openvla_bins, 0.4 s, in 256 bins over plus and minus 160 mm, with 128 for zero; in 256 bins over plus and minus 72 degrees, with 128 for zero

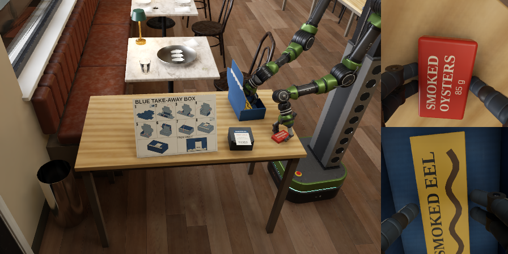R 339 -146 1945, -5 67 74, 98 -10 16, 60, tips 0 -39 146, 12 38 146, -12 38 147. L 506 48 1754, -3 76 65, 56 55 -62, 53, tips 0 35 145, 12 -35 146, -12 -35 147. Base. Camera 1173, 3 -76 -65

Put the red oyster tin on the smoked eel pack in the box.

128 121 123 127 130 130 136 128 128 128 128 128 128 128 128 128 127 120 123 128 130 129 78 128 128 128 128 128 128 128 128 128 128 128 128
